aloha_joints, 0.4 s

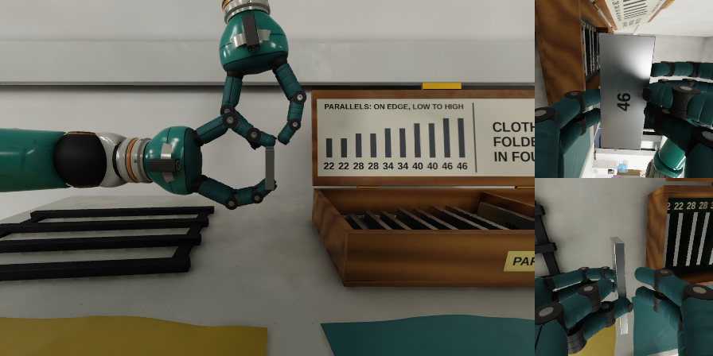R joints 122 30 -81 71 102 -101 156, 516 -3 177, 0 -18 -98, 1 -98 18, 23, tips 0 -21 145, 12 19 146, -12 20 146. L joints 64 57 -54 98 -17 39 -96, 491 4 142, 2 -100 -2, 0 -2 100, 39, tips 0 28 145, 12 -29 147, -12 -29 146. Torso joints 441. Base. Head 0 12. Camera 198 0 184, 98 0 -21, 0 -100 0
[1.123, 0.999, -0.940, 1.706, -0.290, 0.673, -1.672, 0.31, 0.000, 0.028, 0.145, 0.012, -0.029, 0.147, -0.012, -0.029, 0.146, 2.126, 0.518, -1.409, 1.232, 1.786, -1.764, 2.721, 0.18, 0.000, -0.021, 0.145, 0.012, 0.019, 0.146, -0.012, 0.020, 0.146, 0.441, 0.000, 0.000, 0.000, -0.001, 0.211]

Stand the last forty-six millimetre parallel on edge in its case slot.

[1.123, 1.000, -0.939, 1.707, -0.289, 0.672, -1.673, 0.19, 0.000, -0.004, 0.132, 0.012, 0.000, 0.136, -0.012, -0.001, 0.136, 2.106, 0.516, -1.414, 1.244, 1.772, -1.745, 2.729, 0.15, 0.000, -0.020, 0.146, 0.012, 0.019, 0.146, -0.012, 0.019, 0.146, 0.441, 0.000, 0.000, 0.000, 0.002, 0.212]
